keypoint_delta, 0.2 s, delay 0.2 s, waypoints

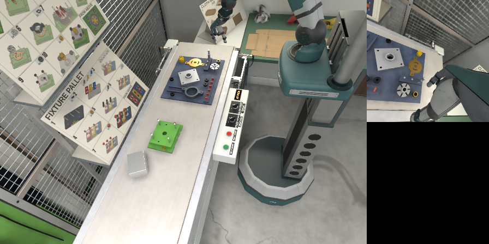R 107 856 1228, 20 96 -21, -65 29 70, 46, tips 15 4 126, 15 85 125, 6 44 74. Base. Camera 1077, -10 79 60, 99 12 0

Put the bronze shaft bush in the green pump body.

R525585524458524541482496523t500513499i500489500m500500500
